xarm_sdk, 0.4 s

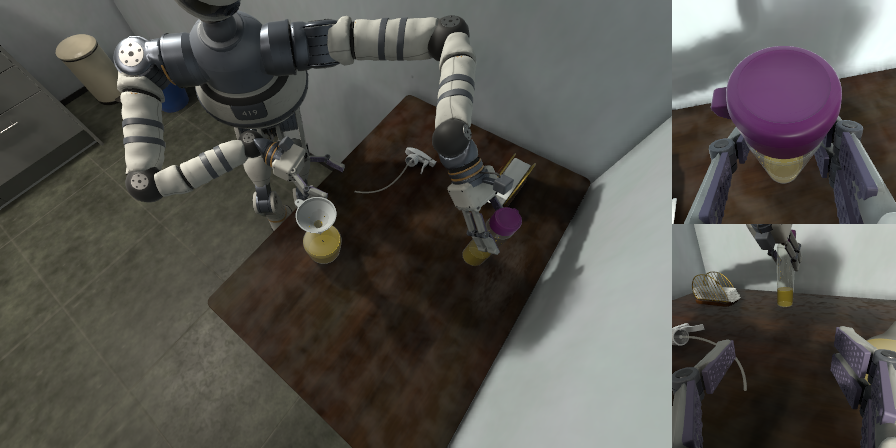R 325 203 97, 51 84 -17, 85 -52 0, 90. L 537 534 134, 65 41 -64, 54 -84 -1, 51. Camera 778 205 737, -46 0 -89, 10 99 -6
right.set_servo_cartesian([324.9, 202.9, 96.8, 179.4, -79.9, 59.1])
right.set_gripper_position(635)
left.set_servo_cartesian([537.0, 533.8, 134.0, -179.4, -50.0, 31.9])
left.set_gripper_position(358)

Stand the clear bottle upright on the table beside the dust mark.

right.set_servo_cartesian([325.2, 202.9, 96.8, 179.4, -79.9, 59.1])
left.set_servo_cartesian([536.4, 534.1, 132.9, -179.4, -49.9, 32.0])
left.set_gripper_position(636)
